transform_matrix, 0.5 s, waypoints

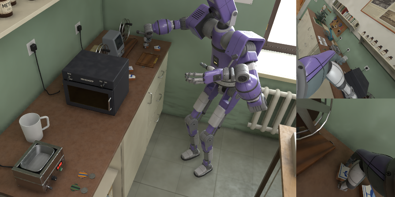R 172 -697 21, 4 -3 -100, -59 -81 0, 36, tips 15 11 125, 15 80 125, 6 43 75, -10 40 66. L 436 256 421, 27 -95 -17, -95 -29 11, 96, tips 15 12 123, 21 -106 124, 4 -106 125, -13 -107 122. Base. Camera 1250 1173 1205, -40 -66 -63, -87 48 4
right matrix: 0.807 -0.589 0.041 0.172 -0.588 -0.808 -0.032 -0.697 0.053 0.002 -0.999 0.021; gripper: 0.036; thumb: 0.015 0.011 0.125; index: 0.015 0.080 0.125; middle: 0.006 0.043 0.075; ring: -0.010 0.040 0.066
left matrix: 0.156 -0.950 0.270 0.436 -0.131 -0.291 -0.948 0.256 0.979 0.112 -0.170 0.421; gripper: 0.096; thumb: 0.015 0.012 0.123; index: 0.021 -0.106 0.124; middle: 0.004 -0.106 0.125; ring: -0.013 -0.107 0.122
base: 0.000 0.000 0.000

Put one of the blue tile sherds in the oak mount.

right matrix: 0.807 -0.589 0.049 0.172 -0.588 -0.808 -0.037 -0.697 0.061 0.001 -0.998 0.021; gripper: 0.024; thumb: 0.015 0.018 0.125; index: 0.015 0.070 0.125
left matrix: 0.159 -0.949 0.272 0.436 -0.132 -0.293 -0.947 0.256 0.978 0.115 -0.172 0.421
